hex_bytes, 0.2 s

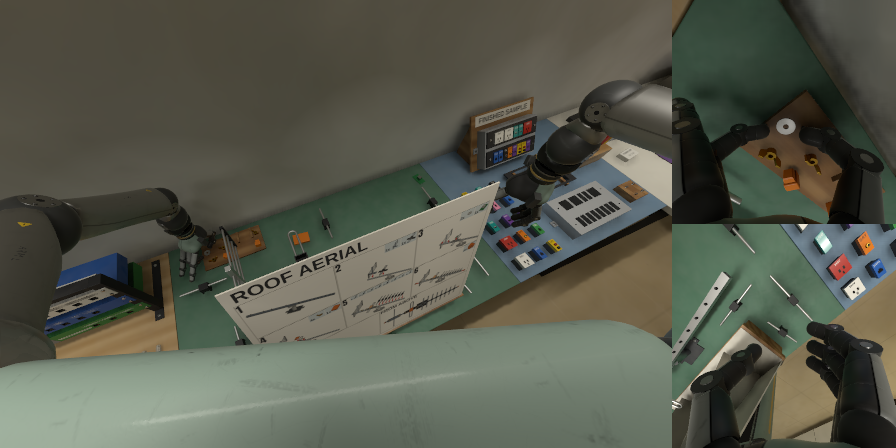R 448 561 376, 0 100 0, 96 0 -29, 52, tips 0 -35 144, 23 34 146, 0 34 146, -23 34 146. L -470 831 382, -2 100 -2, 36 2 93, 30, tips 0 25 129, 23 -100 132, 0 -23 131, -23 -103 129. Base. Camera 844, 0 85 52, 100 0 0

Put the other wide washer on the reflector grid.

80080080080080080096A8008008008008008008008008008008008007FE7F783E8077FA7FFC20800800800800800800800800800800800800800800800
